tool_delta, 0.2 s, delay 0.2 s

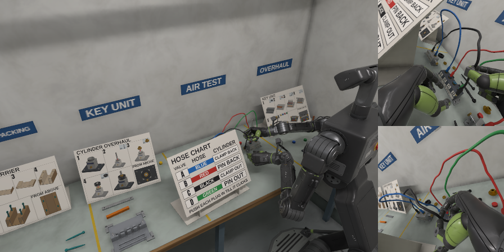R 297 869 1226, -78 42 -46, -50 0 86, 0, tips 18 35 106, 20 51 108, 7 45 63, -11 43 56, -22 42 51. L 331 941 1188, -24 42 88, 97 0 26, 15, tips 17 -25 124, 15 -68 126, 7 -43 74, -10 -40 65, -21 -39 59. Base. Camera 1055, -2 52 85, 100 5 0

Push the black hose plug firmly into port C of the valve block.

R500500500500500500501t500511495i501489493m500500500r500500500l501499500 L505499506499500500501t498501500i500499500m500500499r500500500l500500501 B500500500
